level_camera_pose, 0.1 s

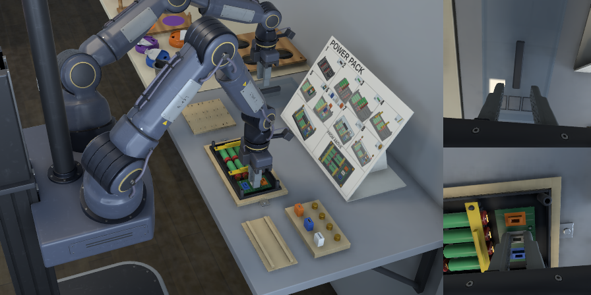R 110 1146 1283, 0 100 0, 36 0 -93, 17. L 153 1086 1711, 0 100 0, 36 0 -93, 36. Base. Camera 1169, 1 63 78, 100 -2 0
R528787571500600500536500407017 L538771678500600500536500407036 B500500500

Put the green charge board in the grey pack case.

R527787571500600500536500407032
